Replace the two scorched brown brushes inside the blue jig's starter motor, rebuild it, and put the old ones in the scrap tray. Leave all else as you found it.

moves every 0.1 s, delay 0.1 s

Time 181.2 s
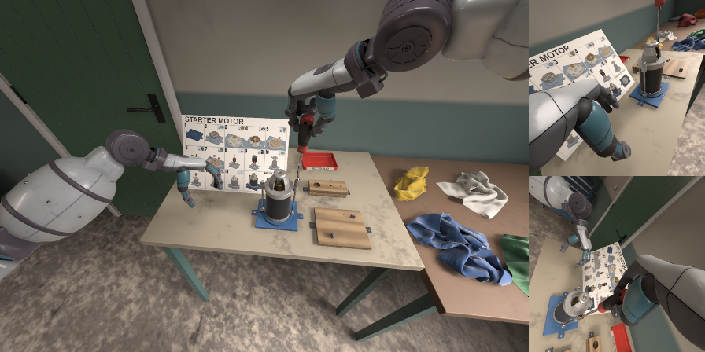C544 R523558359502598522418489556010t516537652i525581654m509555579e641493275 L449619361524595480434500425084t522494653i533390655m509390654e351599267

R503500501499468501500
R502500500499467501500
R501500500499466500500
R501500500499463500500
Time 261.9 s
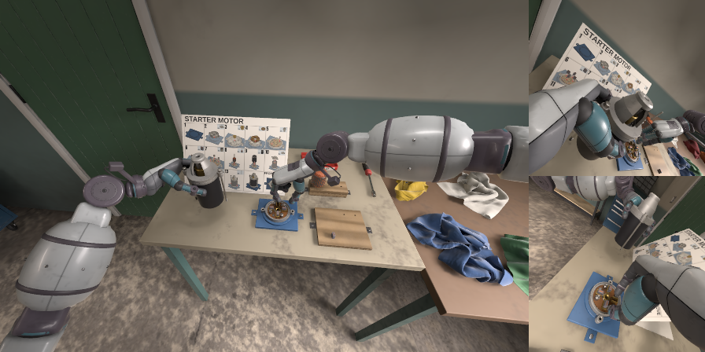C544 R516628363498600500402498519013t521535653i523581655m509555589e631540299 L452605362595529494496492400077t513489653i532394655m508390655e377637237

hold
Rm500500502
hold
hold
R504499496500505500500i500501500
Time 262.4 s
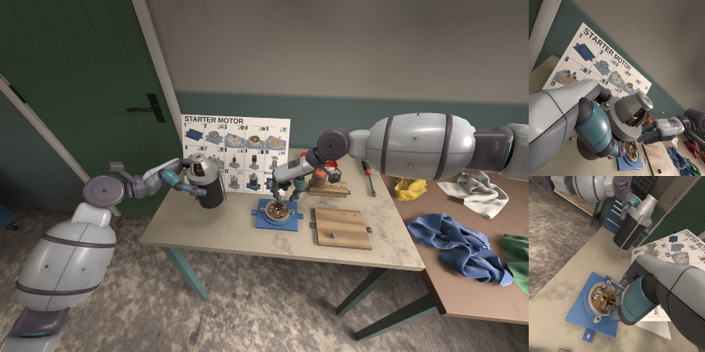C544 R516627363498600500402498519012t521535653i523581655m509554593e631540299 L452605362595529494496492400077t513489653i532394655m508390655e377637237

R508499493501511500500e509486491
R515499489501518500500t500499500e515478485
R519499486502523501500e520485479
R522501483502526501500e527506471
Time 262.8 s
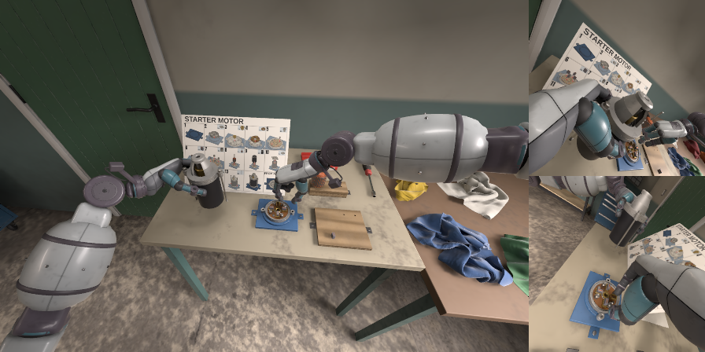C544 R519627361498600501405498532013t521535653i523582655m509554593e634536296 L452605363595529494496492400077t513489653i532394655m508390655e378637237

R523500482502528501500e531529464
R525500482502529501500e530543460
R528501481502531501500e527539460
R532500479503535501500e522529462
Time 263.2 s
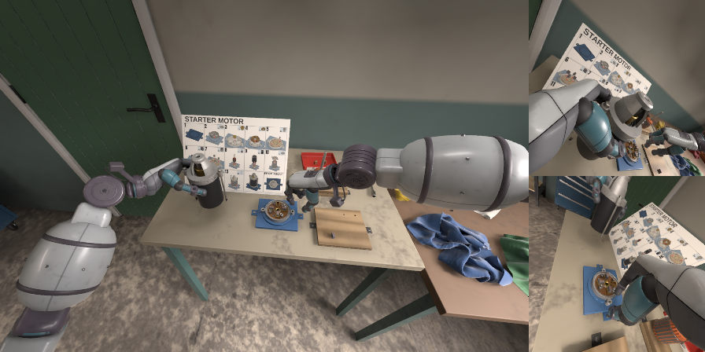C544 R528628355498600503424496565014t521534653i523582655m509554593e646544283 L452606363595529494496492400077t513489653i532394655m508390655e377638237

R535500475503539501500e520522464
R538501472503541501500e516519467
R540501471503541500500e513516472
R540501472503539500500e509512478
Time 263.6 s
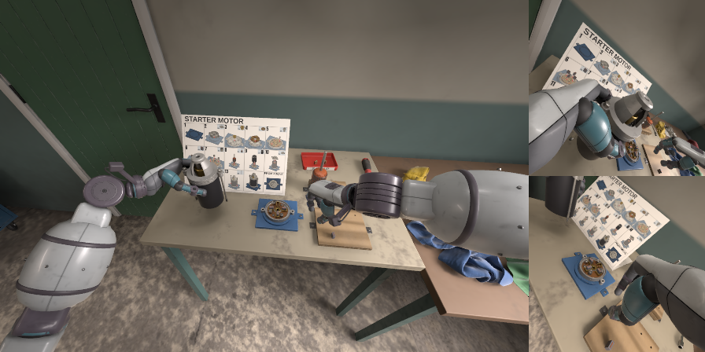C544 R544628344498600508474492596014t521534653i523582655m509554593e656555264 L452606363595529494496492400077t513489653i532394655m508390655e378637237

R535502475502534500500e505510486
R526502482501525499500
R515500489501515499500
R507501494500507499500
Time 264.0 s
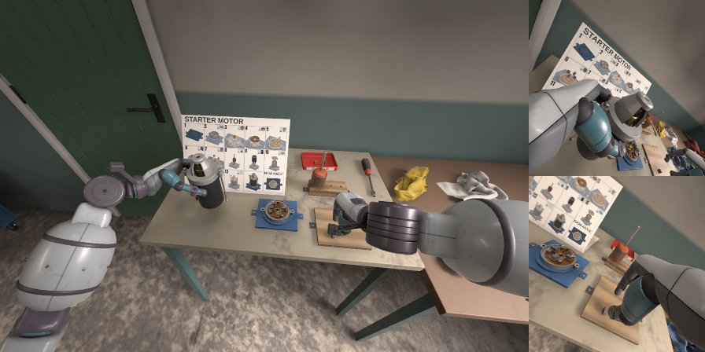C544 R557629336501599511516489598014t521534653i523582655m509554593e658559259 L452606363595529494496492400077t513489653i532394655m508390655e377637237

hold
hold
hold
hold
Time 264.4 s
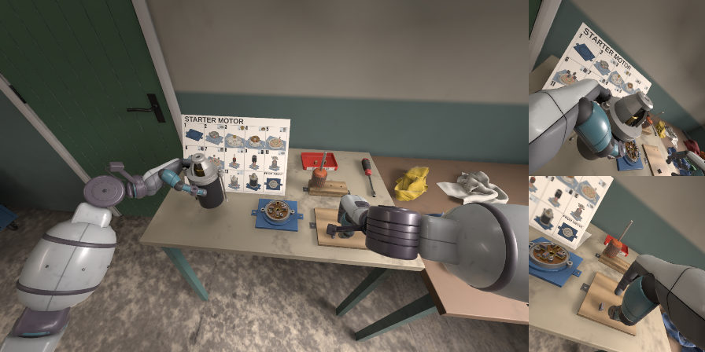C544 R558629335502599511520489597014t521534653i523582655m509554593e658559259 L452606363595529494496492400077t513489653i532394655m508390655e377637237

hold
hold
R499502499500498500500t500501500
R497506500500497500500
R495512500500495499500
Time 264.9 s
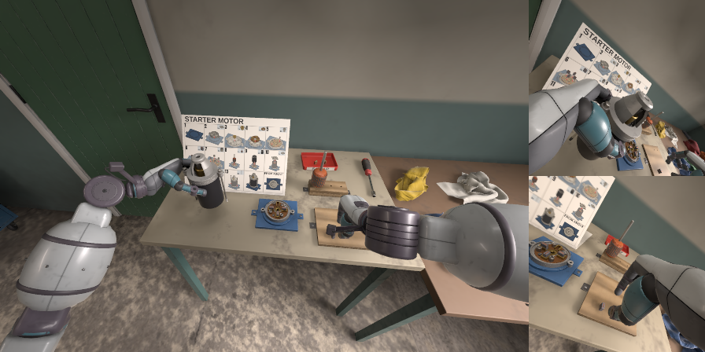C544 R557630335502599510518489598014t521534653i523582655m509554593e658559259 L452606363595529494496492400077t513489653i532394655m508390655e377637237

R494517500500493500500
R494518500500494500500
R496517499500496500500
R498513499e499503502
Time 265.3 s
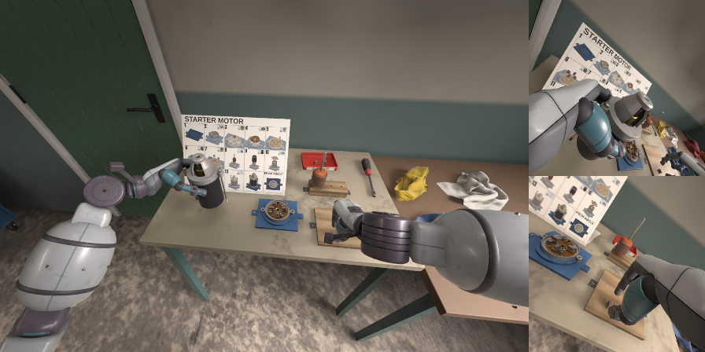C544 R555637336502599510510490599013t521535653i523582655m509554593e657562260 L452606363595530494496492400077t513489653i532394655m508390655e377637237

R500510498
R500506499
R500504499500499500500t500502500i500498500
R501502499t500505500i500495500
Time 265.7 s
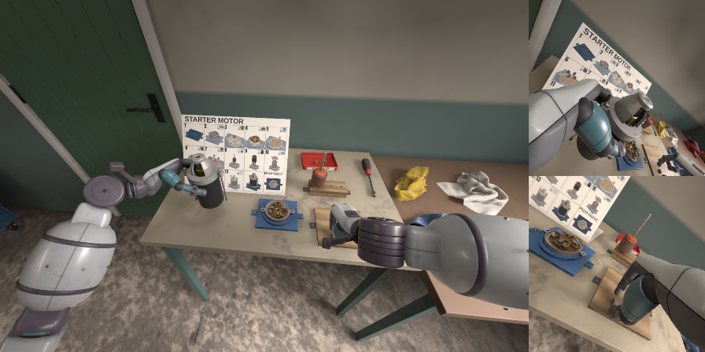C544 R554641336502599510509490599012t521535653i523581655m509554593e656563261 L452606363595529494496492400077t513489653i532394655m508390655e377637237

hold
Rt500504500i501495500
Rt500504500i501495500
R500499499t500504500i501495500
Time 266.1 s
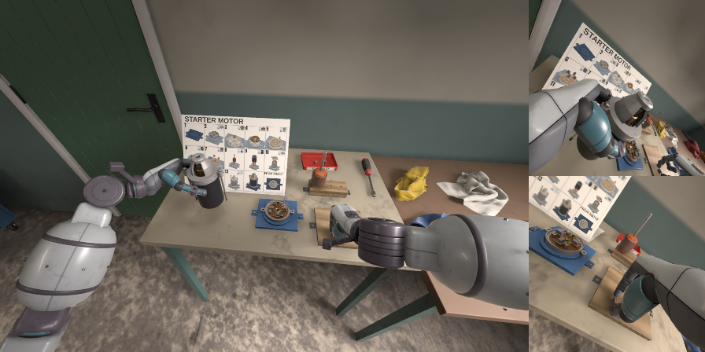C544 R555641336502599510509490599004t521540653i524575655m509554593e656563260 L452606363595529494496492400077t513489653i532394655m508390655e377637237

Rt500504500i501495500
Rt500502499i500497499
Rt501507497i501492497m500500497
Rt501513496i502487495m500499496
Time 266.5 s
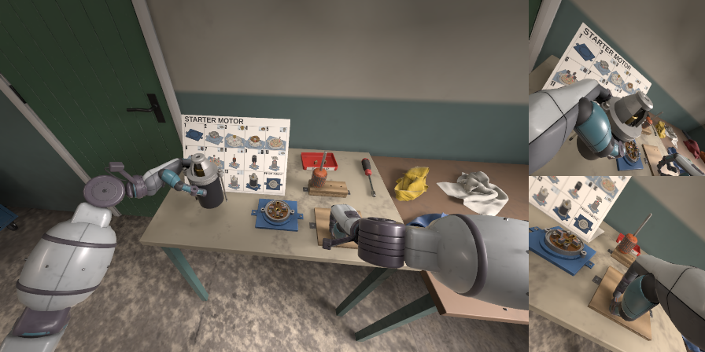C544 R555641336502599510509490599002t521541653i524573655m509554593e656563260 L452606363595529494496492400077t513489653i532394655m508390655e377637237

Rt501514496
Ri502488496m500500496
Rm500500496
Rt502513496m500500496
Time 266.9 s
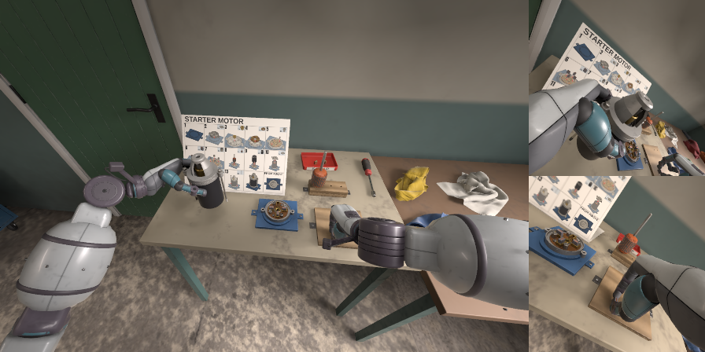C544 R555641336502599510509490599000t521542653i524572655m509554587e656563260 L452606363595529494496492400077t513489653i532394655m508390655e377637237

Rm500500496
hold
R500496499m500500496
R500491499
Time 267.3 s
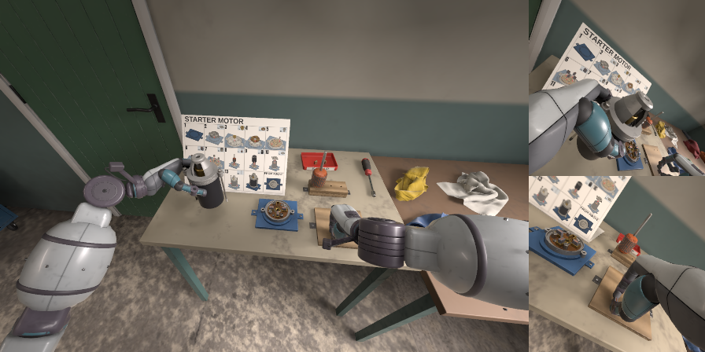C544 R554641336502599510509490599000t521542653i524572655m509554583e656563260 L452606363595529494496492400077t513489653i532394655m508390655e377637237

R499480500m500501497
R496470502
R487466508500501500500e494488518
R476469515500502500500m500501499e485491534
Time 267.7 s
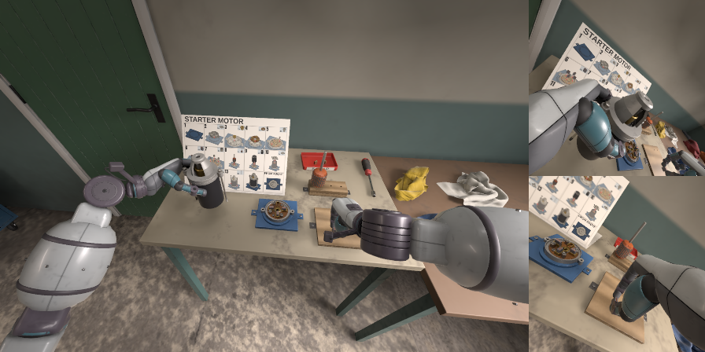C544 R552631337502599510509490599001t521542653i524572655m509555580e656560263 L452605363595529494496492400077t513489653i532394655m508390655e377638237

R464479524500502500500e473500548
R455489530500503500500e464507556
R451497532500503500500e457510558
R451499533501503500500e454510555
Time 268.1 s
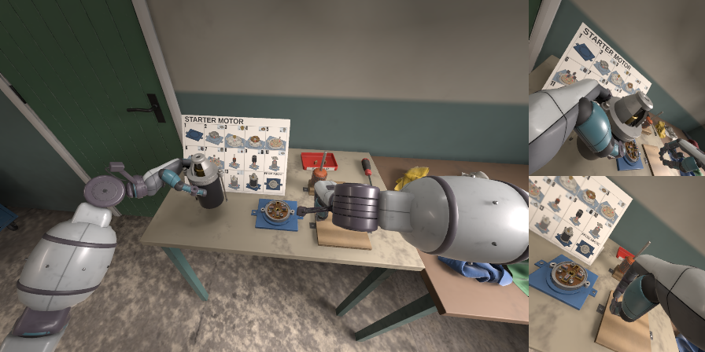C544 R536625349502600510513490599001t521542653i524572655m509556579e643561284 L452606363595530494496492400077t513489653i532394655m508390655e377637237

R451500532501503500500e452510550
R452500531501503500500e452509545
R458504527501502500500e457509535
R467511521501502500500e465511525
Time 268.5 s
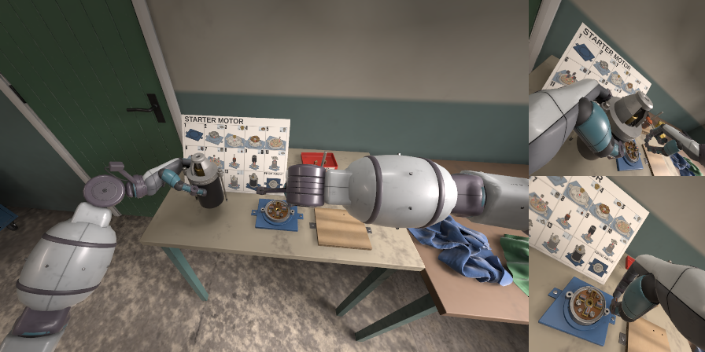C544 R519625360502600510516490598001t521542653i524572655m509556579e628564299 L452605363595530494496492400077t513489653i532394655m508390655e377637237

R480514513501501500500
R491516505
R499513500
R501507498
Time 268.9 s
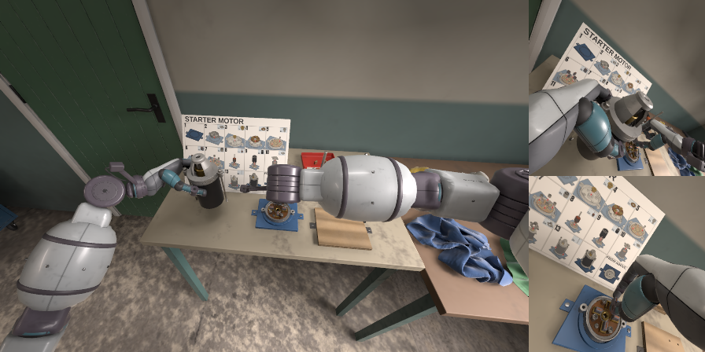C544 R511632366503599510518490598001t521542653i524572655m509556579e617569306 L452606363595529494496492400077t513489653i532394655m508390655e378638237

hold
hold
hold
hold
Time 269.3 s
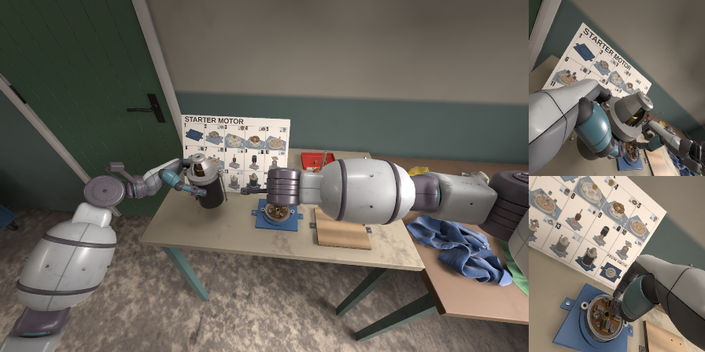C544 R511633366502599510518490598001t521542653i524572655m509556579e617570306 L452606363595529494496492400077t513489653i532394655m508390655e378638237

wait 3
R500500499
R500501500
R500503500
R500504499t503513496
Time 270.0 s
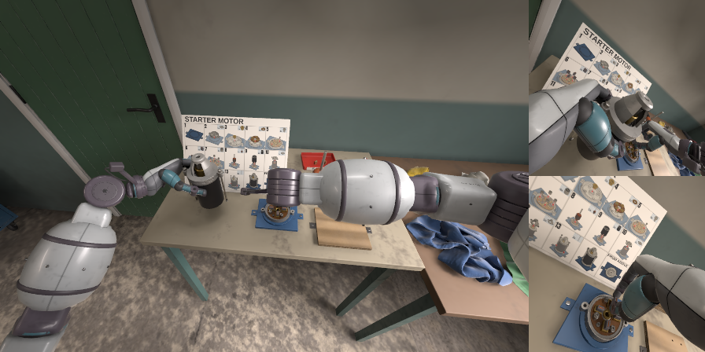C544 R511633366502599510518489598001t521542653i524572655m509556579e617570306 L452606363595529494496492400077t513489653i532394655m508390655e378638237

R499505499
R500504499
R500503499
R501502499
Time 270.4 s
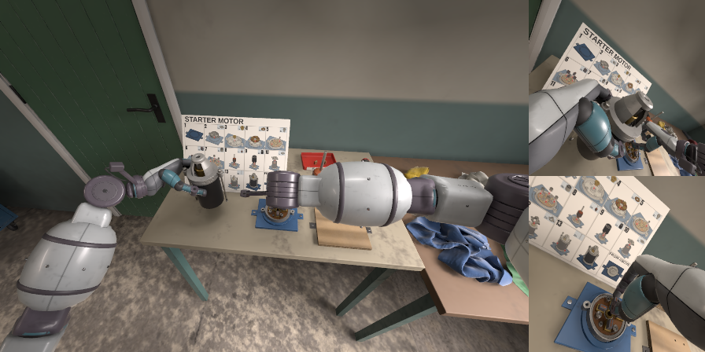C544 R511636366502599510518490598001t522542653i524572655m509556579e617571306 L452606363595529494496492400077t513489653i532394655m508390655e378638237

hold
hold
hold
R500499500
R500500500
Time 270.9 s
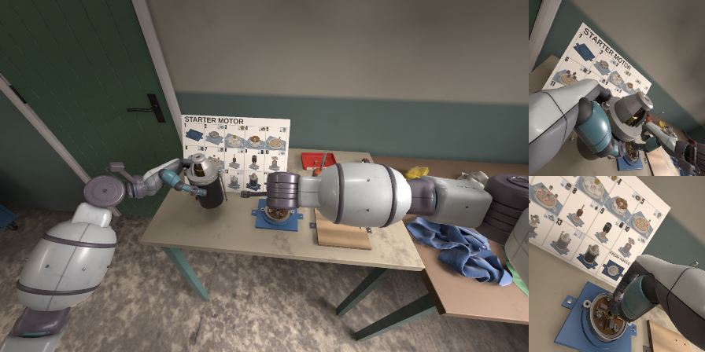C544 R511636366502599510518489598001t522542653i524572655m509556579e617572305 L452606363595529494496492400077t513489653i532394655m508390655e378638237

R501501500
R501502499
R501502499
R500502499e500499501
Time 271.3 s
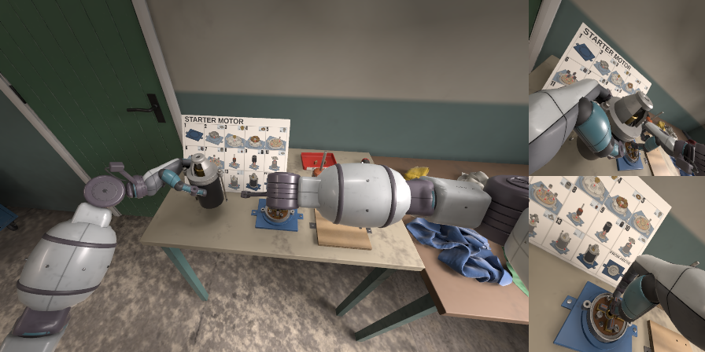C544 R511637366502599510518490598001t522543653i524572655m509556579e617572305 L452606363595529494496492400077t513489653i532394655m508390655e378638237

R500503499e500499501
R500504499e500501500
Re500502499
hold
